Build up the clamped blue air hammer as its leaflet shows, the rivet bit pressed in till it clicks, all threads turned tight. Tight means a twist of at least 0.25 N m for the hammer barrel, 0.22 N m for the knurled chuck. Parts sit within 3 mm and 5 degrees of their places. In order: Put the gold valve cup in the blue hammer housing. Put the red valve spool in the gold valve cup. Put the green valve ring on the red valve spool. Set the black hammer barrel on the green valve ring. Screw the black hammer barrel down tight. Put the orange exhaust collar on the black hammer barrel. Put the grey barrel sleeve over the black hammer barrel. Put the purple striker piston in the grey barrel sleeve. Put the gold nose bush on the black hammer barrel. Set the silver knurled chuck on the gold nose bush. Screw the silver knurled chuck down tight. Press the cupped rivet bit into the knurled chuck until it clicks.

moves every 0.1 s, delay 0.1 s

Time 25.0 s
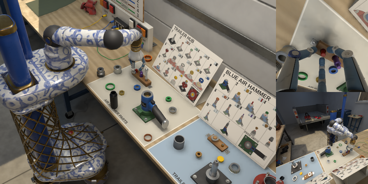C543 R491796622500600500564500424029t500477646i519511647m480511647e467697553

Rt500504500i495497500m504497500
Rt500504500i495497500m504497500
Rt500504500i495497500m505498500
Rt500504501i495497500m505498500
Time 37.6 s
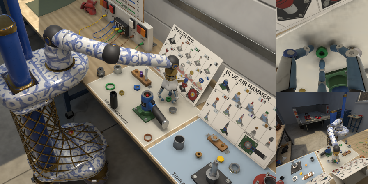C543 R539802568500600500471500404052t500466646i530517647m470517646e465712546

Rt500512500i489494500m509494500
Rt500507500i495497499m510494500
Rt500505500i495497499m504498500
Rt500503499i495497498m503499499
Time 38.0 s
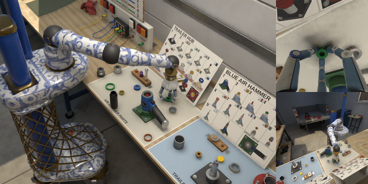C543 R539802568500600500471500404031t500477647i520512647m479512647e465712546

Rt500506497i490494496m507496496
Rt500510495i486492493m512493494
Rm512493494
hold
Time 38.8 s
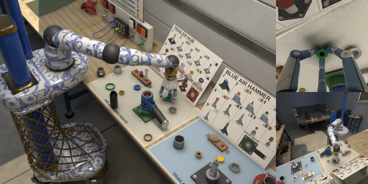C543 R539800568500600500471500404028t500479646i519511647m480512646e465711546

R487464491500502500500
R482460487500503500500
R478457485501504500500e478471477
R476457484501504501500
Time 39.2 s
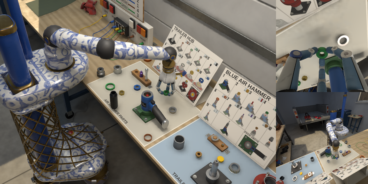C543 R535787565501600499469500405028t500479646i519511647m480512646e459699539

R475458482500504501500
R472463480500505501500
R468470478501506501500
R466482475501507501500
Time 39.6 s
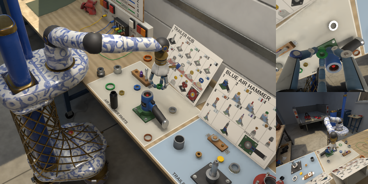C543 R524769557501600499463500407028t500479646i519511647m480512646e447685529

R465494475500507501500
R471500480500506501500
R479500485501505501500
R489500492e490500493
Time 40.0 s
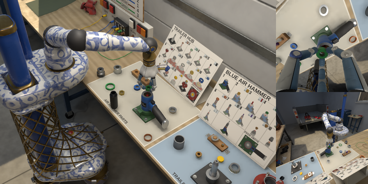C543 R508763546501600499453500412028t500479646i519511647m480512646e433678522

Re498503497
hold
Ri487494494m510492494
hold
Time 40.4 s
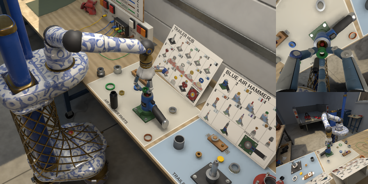C543 R505763544500600500451500413028t500479646i519511647m480512646e430678520

hold
hold
R501501500
R502502500i489493494m512494495
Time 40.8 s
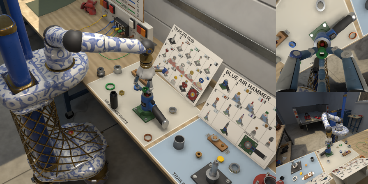C543 R505763544500600500451500413028t500479646i518511646m479511646e430678520

R503504500
R503505499499500500500
R503504499
R503504500
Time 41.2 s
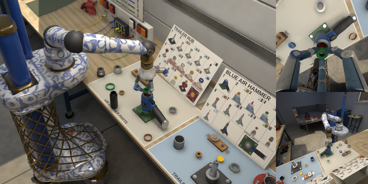C543 R507765544500600500451500413028t500479646i519511646m479512646e432679520

R503504500
R503504500
R501505500
R500506500
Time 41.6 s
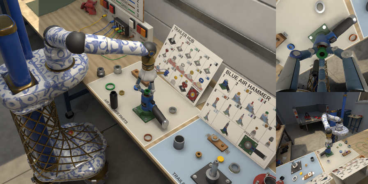C543 R508767544500600500451500413028t500479646i519511646m479512646e433680521

R500505500
R500505500
hold
R500500500
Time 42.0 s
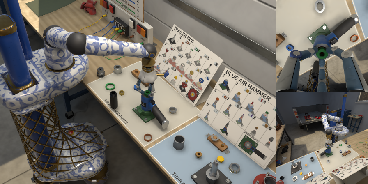C543 R508769544500600500451500413028t500479646i519511646m479512646e434681520

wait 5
Ri489493495m510493495
Rt500504498i495497498m505497498
Rt500499500i500500501m500500501
Ri501501500m499501500
Rt500499500i502501500m499501500
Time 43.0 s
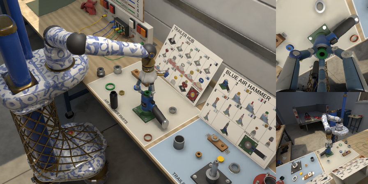C543 R508769544500600500451500413030t500477646i519512647m479512646e434681520

Rt500498500m498501500
Rt500497500i503502500m497502500
Rt500492500i507504500m493504500
Rt500491500m492505500
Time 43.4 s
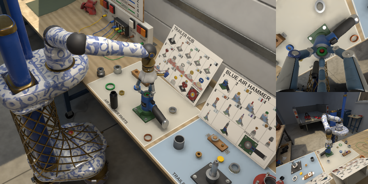C543 R508769544500600500451500413034t500476646i521512646m477513646e434681520

Rt500491500i507503500m492505501
Rt500498500
Rt500501500i501500500m501500500
Ri499500500m504498500
hold
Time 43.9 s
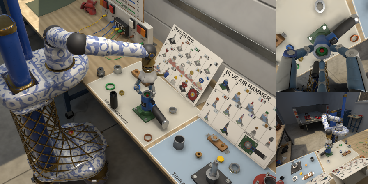C543 R508769544500600500451500413052t500467646i529516646m469518647e434681520

hold
R500498500
R500489500
R498479500499501498500
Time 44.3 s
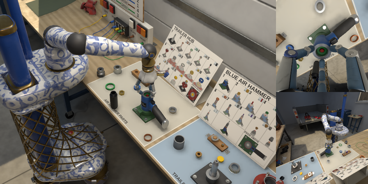C543 R508769544500600500451500413047t500469646i527516646m473516646e434681520

R490475502498504495500
R481476505498507492500t500496500i503502500m497502500
R469485507497509490500t500493500i506503500m494503500
R459495509497510490500m494503500
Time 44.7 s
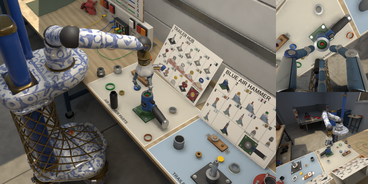C543 R504759544508600497446501416048t500468646i528516646m473516646e426672521

R454502510499510493500e459474504
R453507510502511497500
R456511509504511504500
R459514508506511509500
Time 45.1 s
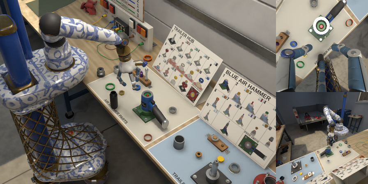C543 R485760548518598492433506426060t500462646i533519646m467519646e408659523

R464514507506510511500
R467514506506509510500
R473512505504508508500
R480509504502506505500
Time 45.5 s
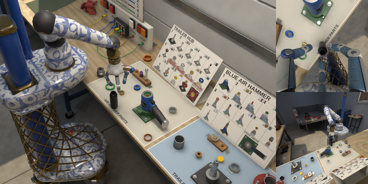C543 R467766551504600498422502437061t500462646i533519646m467519646e403658523

R489505503501504503500
hold
hold
hold
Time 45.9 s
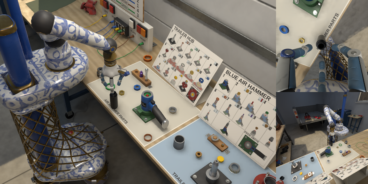C543 R462768552499600500418499443061t500462646i533519646m467519646e402658523

hold
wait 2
R501510501
R502522502500499499500e513513492
R502529502
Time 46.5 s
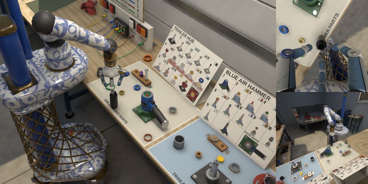C543 R462770552499600500418499442061t500462646i533519646m467519646e404659522

R501531501
R501528501
R500522501
R499511501
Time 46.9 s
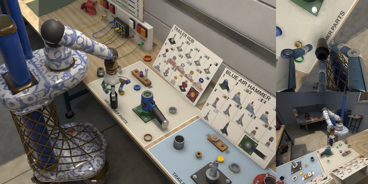C543 R463783553500600500419500442061t500462646i533519646m467519646e412666519

R500503500
R500500500
hold
hold
Rt500502500i498499500m502499500
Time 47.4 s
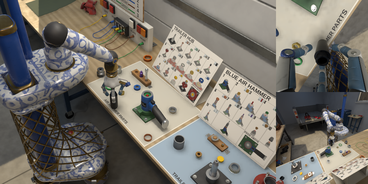C543 R462786553500600500419500442061t500462646i533519646m467519646e414668518

Rt500508500i493496500m507496500
Rt500511500i490494500m510494500
Rt500511500i490494500m510494500
Rt500507500
Rt500505498i493496497m507496497
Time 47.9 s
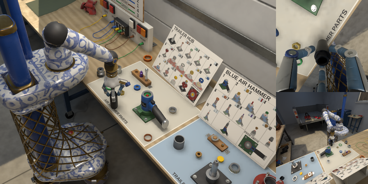C543 R462786553500600500419500442045t500470646i526515646m474515647e414668518

Rt500512495i483490492m517491492
Rt500519491i474485486m525486486
Rt500516493i478488489m521489489
Rt500514494i480489490m519490490
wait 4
R500498500
hold
hold
R501487500e492495501
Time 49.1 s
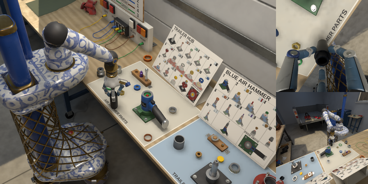C543 R462786553500600500419500442036t500474645i524513646m478512646e414668518

R503475499500499500500
R509467498500494500500i480488490m519491491
R516459496500489500500t500516493i477487488m522490489
R523455494500487500500t500519491i475485485m525488486e490494502
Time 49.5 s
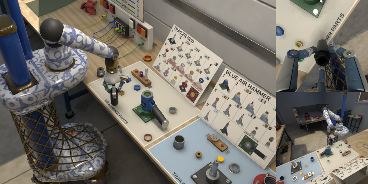C543 R464779553500600500420500440036t500474645i524513646m478512646e410664520

R526455493500486500500t500521490i472484483m527486484e496499500
R530458492500485500500e503501500
R533461492500485500500e510503500
R537466491500485500500e518507500
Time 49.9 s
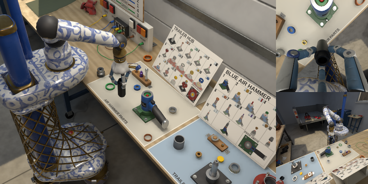C543 R476759550500600500436500423036t500475645i524513646m479513646e407662520

R541472489500485500500e525510501
R542481489499485499500
R541488490499486499500
R533493492499490499500
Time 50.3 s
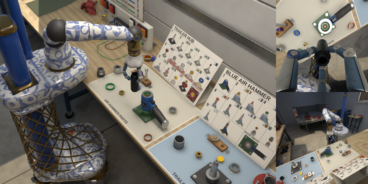C543 R491748546500600501453501412036t500475645i524513646m479513646e418667521

R524498494499493499500
R512499497
hold
hold
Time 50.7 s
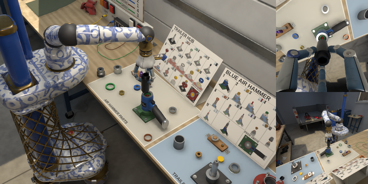C543 R505746543500600501467501406036t500475645i524513646m479513646e427671522

Ri471485482m525485484
R500497500500500500500
hold
hold
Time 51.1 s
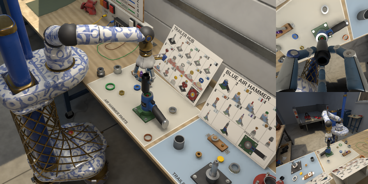C543 R505746543500600500467500406035t500475645i524513646m478512646e427671522

hold
hold
R499498500
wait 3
R500498501
R501500501
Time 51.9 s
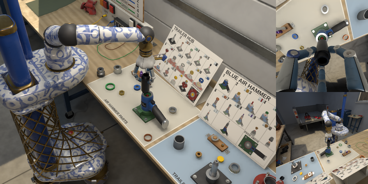C543 R505746543500600500467500406035t500475645i523513646m478512646e426671522

R502502501
R503502501
R503502501
R502502501500500499500
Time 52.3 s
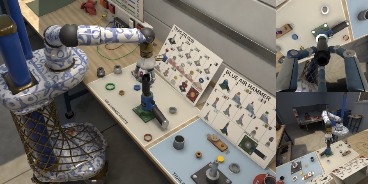C543 R506748543500600500467500406035t500475645i523513646m478512646e428672522

R502502501
R502502501
R502502501
R500502501
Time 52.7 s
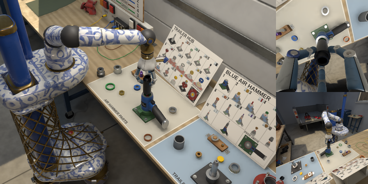C543 R507750544501600500467501406035t500475645i523513646m478512646e429673522

R499503500
R499503500
R499497500
hold
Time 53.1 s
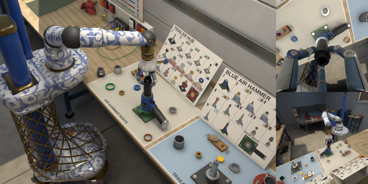C543 R507752544501600500467501406035t500475645i524513646m479512645e429674521

hold
hold
Ri471484483m525487486
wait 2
R499498500500513500500t501518492i474486486m522489488
R499498500501533500500t501516493i477487488m520490490
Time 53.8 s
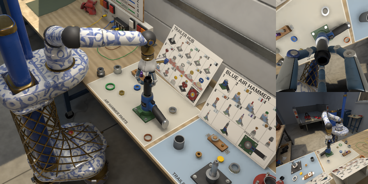C543 R507752544501600500467501406035t500475645i524513646m479512645e429674522

R499498500501546500500t501515494i477489489m518490491
R499498500501550500500t501514494i478491489m516490492
R499498500501550500500t501513494i478492490m515490492
R498498500501550500500i479492491m514490493
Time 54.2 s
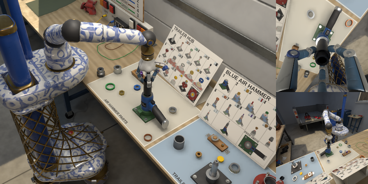C543 R507752544501600501413502450036t500474646i525511646m479513645e430669525

R498498500501550501500t501513494i480493491m514491493e502489510
R499498500501550501500t501514494
R499498500501550500500m514493494
R498498500501550500500
